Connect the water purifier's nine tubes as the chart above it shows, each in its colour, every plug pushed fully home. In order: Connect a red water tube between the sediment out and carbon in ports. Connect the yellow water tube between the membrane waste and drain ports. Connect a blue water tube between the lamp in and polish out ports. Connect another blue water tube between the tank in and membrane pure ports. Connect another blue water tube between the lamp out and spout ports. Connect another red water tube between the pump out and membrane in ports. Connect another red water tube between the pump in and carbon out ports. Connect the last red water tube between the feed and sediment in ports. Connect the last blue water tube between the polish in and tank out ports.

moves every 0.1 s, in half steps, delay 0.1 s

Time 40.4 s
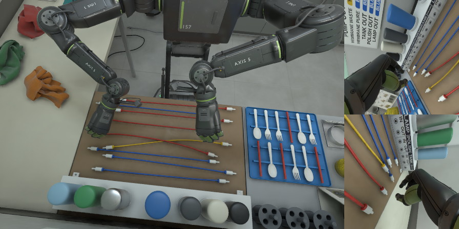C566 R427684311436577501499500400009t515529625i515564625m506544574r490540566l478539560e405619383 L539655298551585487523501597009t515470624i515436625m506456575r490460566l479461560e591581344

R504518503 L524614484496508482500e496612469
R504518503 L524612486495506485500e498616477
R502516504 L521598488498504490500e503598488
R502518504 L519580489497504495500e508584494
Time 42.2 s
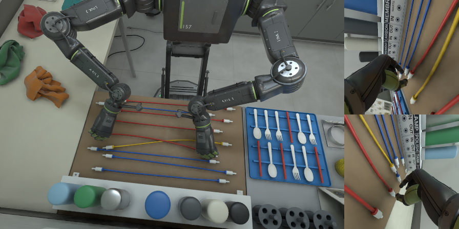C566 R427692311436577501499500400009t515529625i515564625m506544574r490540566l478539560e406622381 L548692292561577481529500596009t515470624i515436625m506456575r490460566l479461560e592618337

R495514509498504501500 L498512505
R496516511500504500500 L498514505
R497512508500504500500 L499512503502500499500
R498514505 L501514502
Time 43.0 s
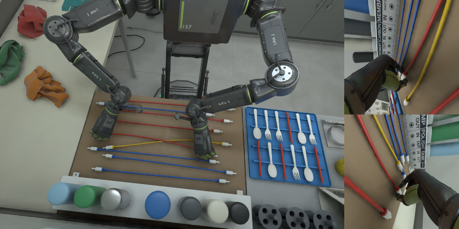C566 R425698312436577503495499400009t515529625i515564625m506544574r490540566l478539560e407625381 L547698292562576483528499596009t515470624i515436625m506456575r490460566l479461560e591624338

hold
hold
hold
R501502502t501506500i500496501 L504504503t500496500i501504500
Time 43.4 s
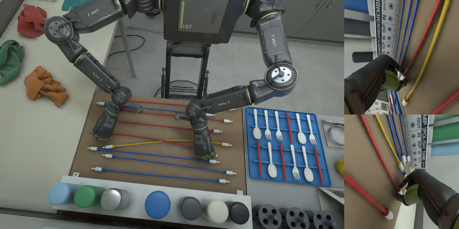C566 R426699312436576502495499400009t514529625i515563625m506544574r490540566l478539560e407626380 L547699292562576482528499596009t515470624i515436625m506456575r490460566l479461560e591625338

hold
Rt501507500i501495500 Lt500496500
R500504504t500506500i501492500 L504506503t500497500i501505500
Rt501507498i502490497r500500499l500500499 Lt500497500i501505500
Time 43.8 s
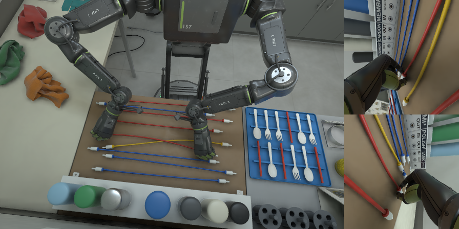C566 R426699312435576502496499400004t515534625i515561626m506544574r490540566l478539560e407626380 L547699292562576482528500596005t515467624i515437626m506456574r490460566l479461560e591625338

Rt503518493i504480492m500500497r500500497l500500497 Lt500501500i501506500
Rt504529486i506470484l501500497 Lt501491497i502511496m500500499r500500499l500500499
Rt504530486i506468484m500500497r500500497 Lt502479492i504522491m500500497r500500497l500500497
Ri506467483m500500497r500500497l501501498 Lt504470487i506529485
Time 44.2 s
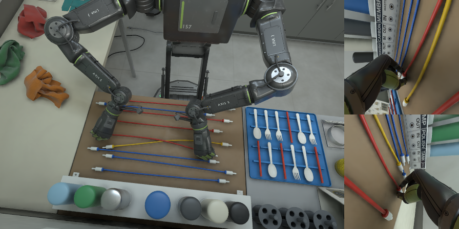C566 R426699312435576502495498400000t515536624i516560626m506544572r490540564l478539557e407626380 L547699292562576482528500596003t515466624i515440626m506456574r490460566l479461560e591625338

Rm500500497l501501498 L503506507m500500497r500500497l501500497
Rm500500497r500500497l500500498 Li506529485m500500497r500500497l501499497
Rm500500497r500500497l500500498 Lt503472487m500500497r500500497
Lm500500497r500500497l500500498
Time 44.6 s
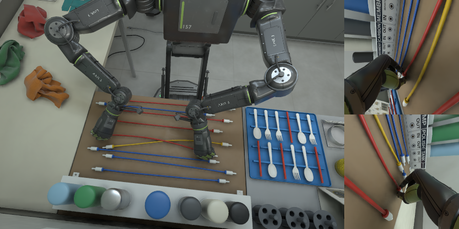C566 R426699312435576502496498400000t515536624i516559626m506544569r490540561l479540555e407626380 L547699292562576482528500596000t515464624i516441625m506456571r490460562l479461556e591625338

Ri505474488m500500498l502498500 Lm500500497r500500497l500500498
hold
Lm500500497r500499498l500499498
hold
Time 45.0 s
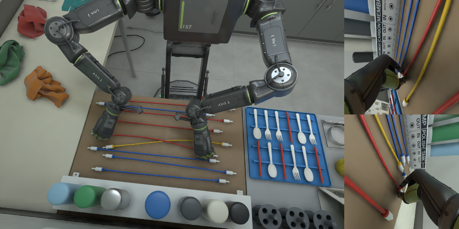C566 R426699312435576502496499400000t515537624i515560626m506544566r490540559l479539554e407626380 L547699292562576482528500596000t515463623i516440625m506456567r490460559l479460553e591625338

R500504504 Lm500500497r500499499
Ri504476491
Lm500499498r499499499l500499499
hold
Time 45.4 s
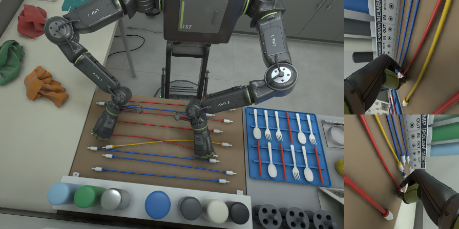C566 R426699312435576502496499400000t515537624i516560626m506544566r490540559l480538554e407626380 L547699292562576482528500596000t515463623i516440625m506456564r490459557l479459552e591625338

Rl499500500
Lr500498499
hold
Ri497486495
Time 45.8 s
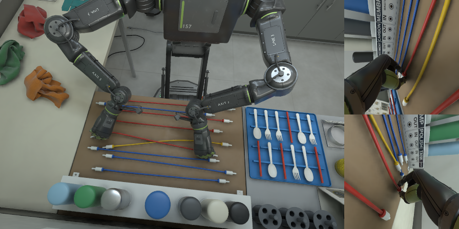C566 R425697312435576501495497400000t508542621i525558627m506544566r490540559l479538554e407625380 L547699292562576482528500596001t515463623i516441625m507455563r490458556l478458551e591626338

hold
Ll501502502
Li504523491
hold
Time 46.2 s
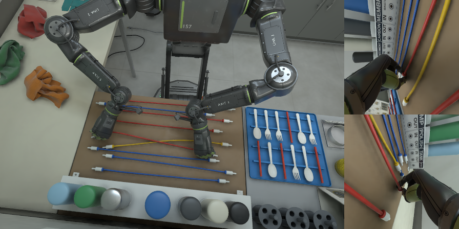C566 R425698311435576501495497400000t505551617i525557626m506544566r490540559l479538554e407625380 L547699292562576482528500596001t515463623i516441625m507455563r490457556l478458551e591626338

Ri498493498 Ll502502502
Lt504474488i502524489
L500512504503500501500
hold
